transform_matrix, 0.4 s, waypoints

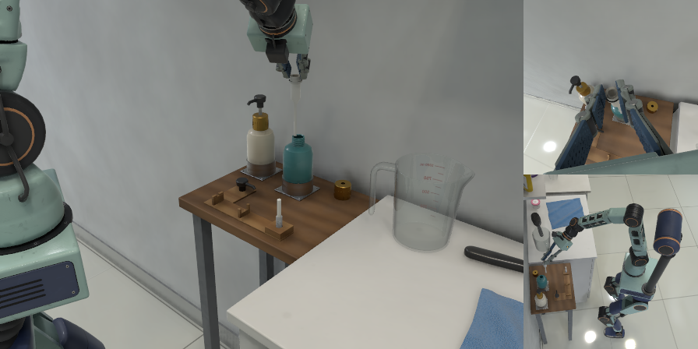R 558 151 293, 51 57 -64, 75 -67 0, 20. Camera 74 -689 558, 39 80 -45, 90 -45 -2
matrix: 0.429 0.746 0.509 0.558 0.479 -0.666 0.571 0.151 0.765 -0.001 -0.644 0.293; gripper: 0.020

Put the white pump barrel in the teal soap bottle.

matrix: 0.430 0.746 0.508 0.581 0.479 -0.666 0.572 0.176 0.765 -0.003 -0.644 0.282; gripper: 0.011
